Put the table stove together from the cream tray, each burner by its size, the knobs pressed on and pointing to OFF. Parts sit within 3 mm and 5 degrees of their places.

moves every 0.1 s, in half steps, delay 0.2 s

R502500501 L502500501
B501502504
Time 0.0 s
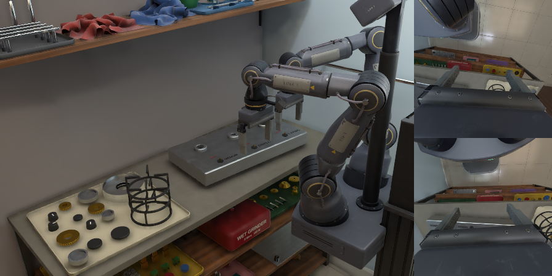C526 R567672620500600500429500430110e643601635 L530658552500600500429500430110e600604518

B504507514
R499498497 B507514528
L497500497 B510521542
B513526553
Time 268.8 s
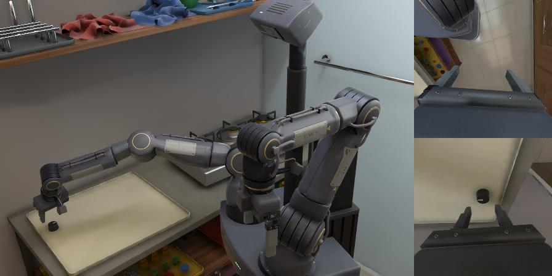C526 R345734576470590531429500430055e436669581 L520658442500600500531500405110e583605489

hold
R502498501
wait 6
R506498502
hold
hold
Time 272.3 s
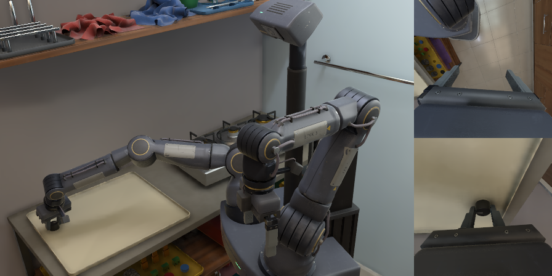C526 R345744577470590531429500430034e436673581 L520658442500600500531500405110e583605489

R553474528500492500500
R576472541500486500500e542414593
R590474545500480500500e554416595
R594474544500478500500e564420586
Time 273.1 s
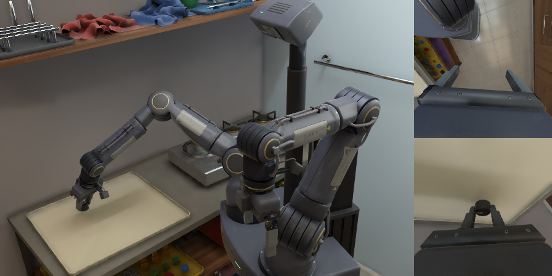C526 R374732592463590524446500416034e453643610 L520658442500600500531500405110e583604489

R594466544500470500500e596440541
R594468544500468500500
R592470546500466500500
R592468544499466497500
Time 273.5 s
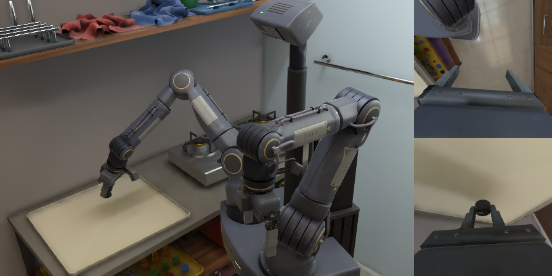C526 R394725602458590515466500406034e473628620 L520658442500600500531500405110e583605489

R592470544501466498500
R583476540500470500500
R574480536500474500500
R568482534500474500500
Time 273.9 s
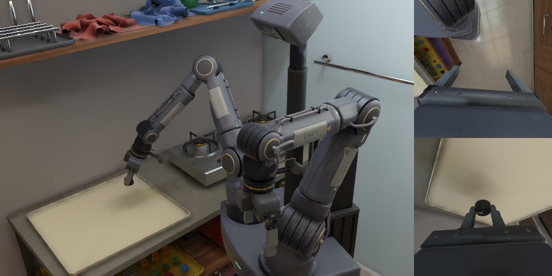C526 R414719612456590504491500400034e495616621 L521658442500600500531500405110e582605489

R562486529500476500500e554480485
R558490528500480500500e542480480
R556490527500480500500e538482476
R552490525501482498500e525482469
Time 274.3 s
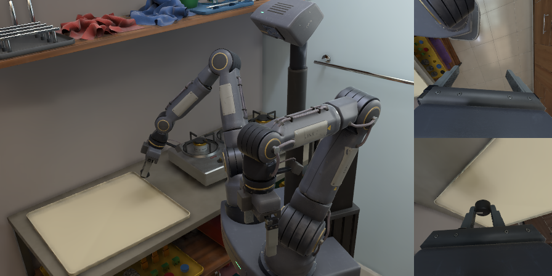C526 R428716618456590496509500400034e510610618 L521658442500600500531500405110e583605489

R546494521499486497500e498476452
R544496520500486500500e476472436
R538494518501486503500e476480443
R541490521500484500500
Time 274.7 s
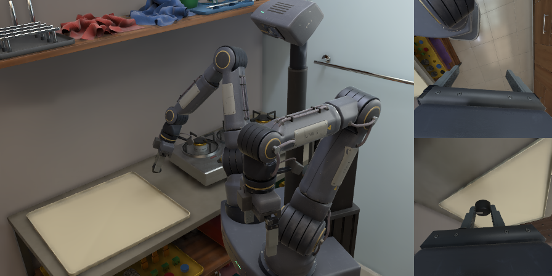C526 R439715624458590490521499402034e514605611 L521658442500600500531500405110e583604489

R561490531500480500500
R585490541500472500500
R596492545500470500500
R602494547500470500500
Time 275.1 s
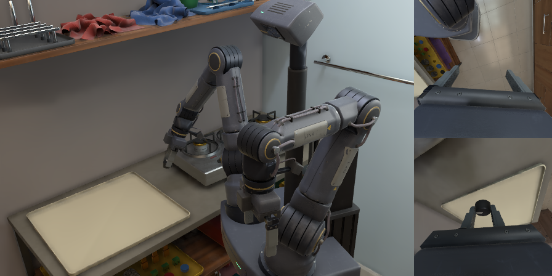C526 R451713630459590485534500406034e510602600 L521658442500600500531500405110e583604489

R602496547500470500500
R602498547500472500500
R598500546501476498500e508512533
R595502547501478498500e503514536
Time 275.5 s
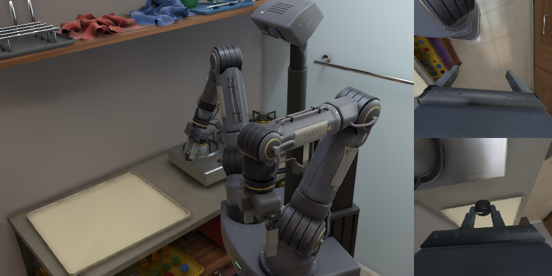C526 R473711640463590476554500416034e510602602 L521658442500600500531500405110e583604489

R592504544501480498500e500516539
R579506538501486498500e500516537
R562508529501492498500e501514530
R549512524
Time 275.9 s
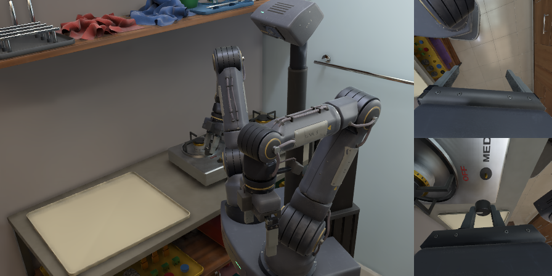C526 R492712650467590471566500425034e511605609 L521658442500600500531500405110e583604489

R533514515
R520514508
R509508504
hold
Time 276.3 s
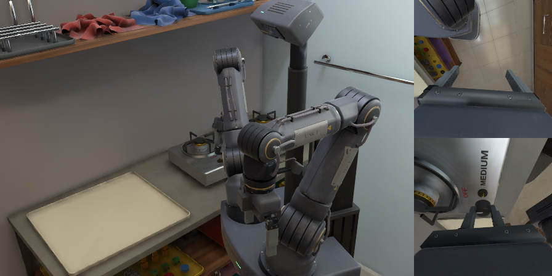C526 R501715655468590470568500427034e512608615 L521658442500600500531500405110e583604489

hold
R499500497
hold
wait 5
R498498499
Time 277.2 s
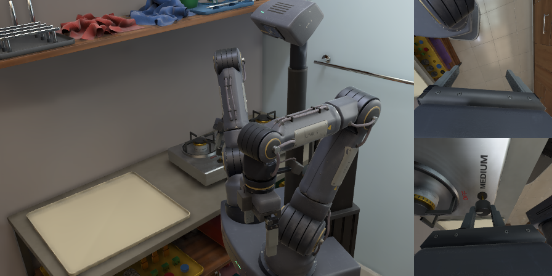C526 R502716655468590470568500427034e512609617 L521658442500600500531500405110e583604489

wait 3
R499500497
R497504497
R497506497
R499508497
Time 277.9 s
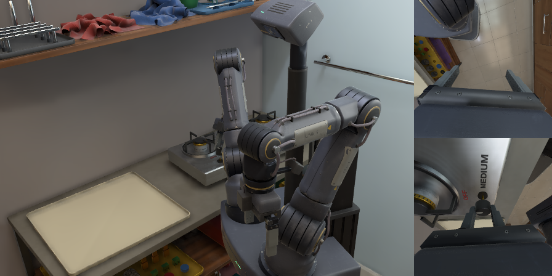C526 R502716655468590470568500427034e512609617 L521658442500600500531500405110e583604489

R501510498
R501510498
R501510498
R501510498
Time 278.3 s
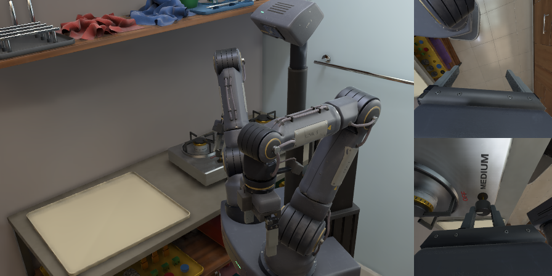C526 R501718654468590470568500427034e512609618 L521658442500600500531500405110e583604489

R500510500
R500510500
R501510498
R499510497
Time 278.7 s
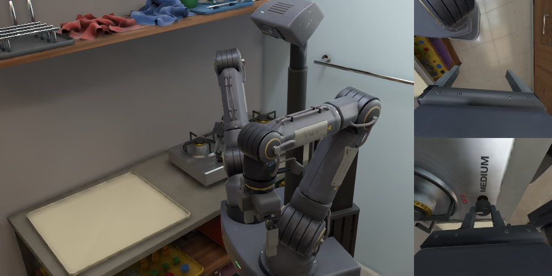C526 R501720654468590470568500427034e512610619 L521658442500600500531500405110e583604489

R498512499
R498510499
R498510499
R498506499
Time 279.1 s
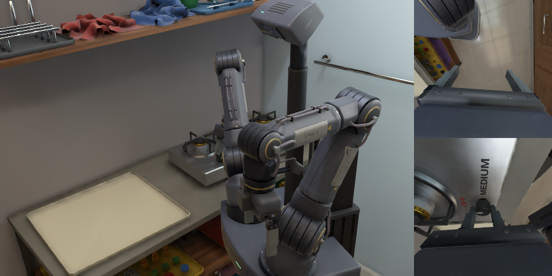C526 R501723654468590470568499427034e513611621 L521658442500600500531500405110e583604489

hold
hold
R498510499
R498514499
R498516499
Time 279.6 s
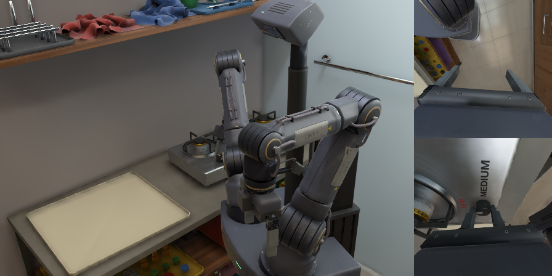C526 R501724654468590470568500427034e513612622 L521658442500600500531500405110e583604489

R498520499
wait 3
R498524499
R498526499
hold
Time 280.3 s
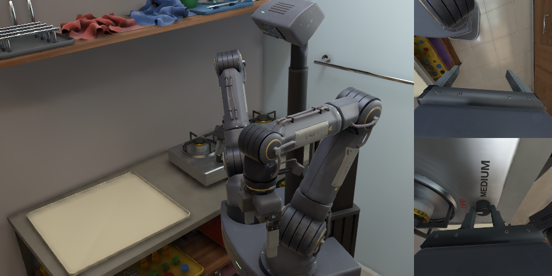C526 R501724655467590470568500427034e513612622 L521658442500600500531500405110e583604489

hold
hold
R496514499
R496504499
R496500499
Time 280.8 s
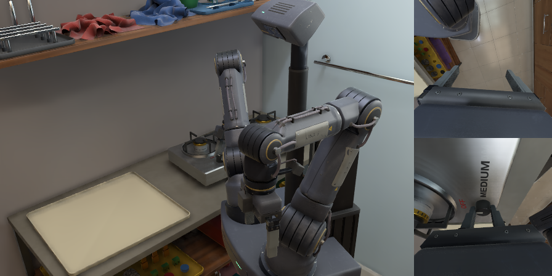C526 R502724654467590470568500427034e513612622 L521658442500600500531500405110e583604489

R498496499
R498496499500502500500
hold
hold
R498496499500502500512
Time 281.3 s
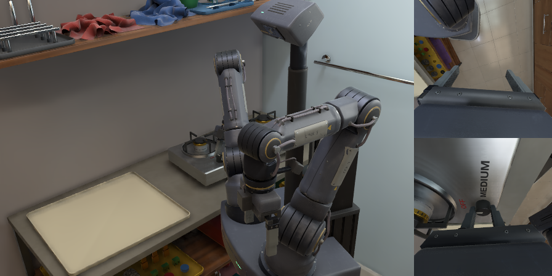C526 R502724654468590470568500427034e513612621 L521658442500600500531500405110e583605489

R498498499
hold
hold
hold
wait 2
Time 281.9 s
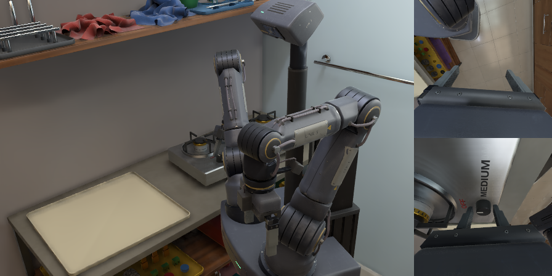C526 R501724655468590471567500426046e512612621 L521658442500600500531500405110e583604489

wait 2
R499484497
R499466497500500500534
R502460494503500499500
R505458487505500493500
R508448480512500487500
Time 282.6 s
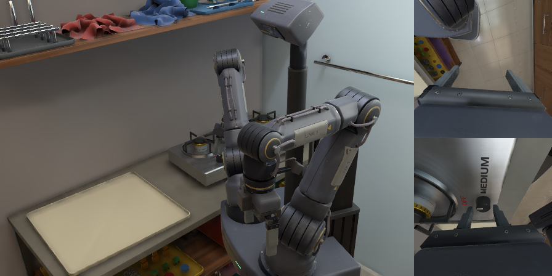C526 R501720654468590471567500426046e512610619 L521658442500600500531500405110e583604489

R509436478516500483500
R508432480519500480500
R509432484520500476500
R510438487520498478500
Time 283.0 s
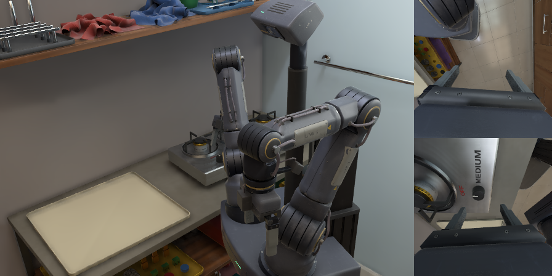C526 R503709651476594478567500426080e511603604 L521658442500600500531500405110e583604489

R510444487516498481500
R509452484512500486500
R507462481512500487500e493498441
R507478477508500490500
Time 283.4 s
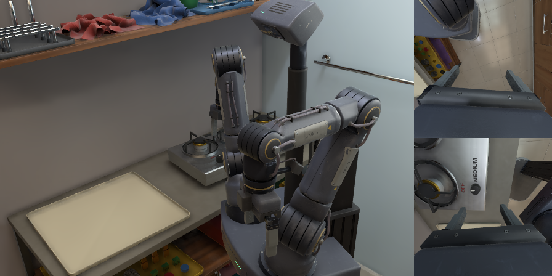C526 R505695648492599493568500426080e511598584 L521658442500600500531500405110e583604489

R506494474505500493500
R505508483504500495500
R504514491
hold
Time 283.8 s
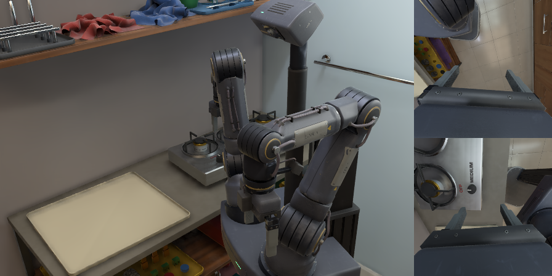C526 R506690643499600499568500426080e510598573 L521658442500600500531500405110e583605489

R501502498
hold
R500500500
hold
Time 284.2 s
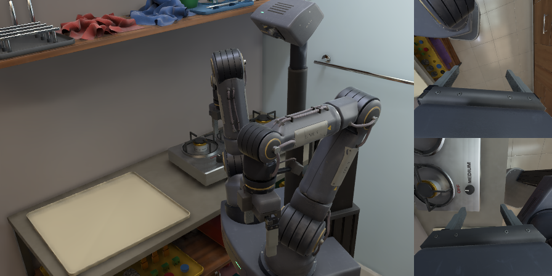C526 R507692642500600500568500426080e510598572 L521658442500600500531500405110e583604489

hold
R500500500
hold
R500500500
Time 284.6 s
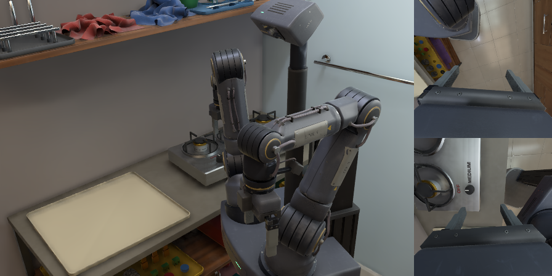C526 R507692642500600500568500426080e510598572 L521658442500600500531500405110e583604489

hold
hold
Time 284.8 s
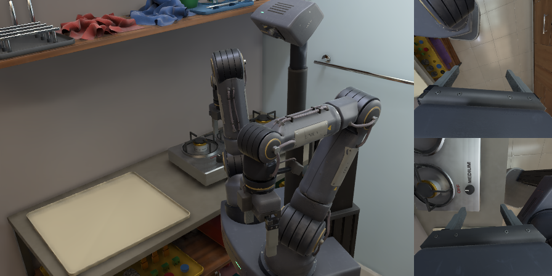C526 R507692642500600500568500426080e510598572 L521658442500600500531500405110e583604489

R500500500
done
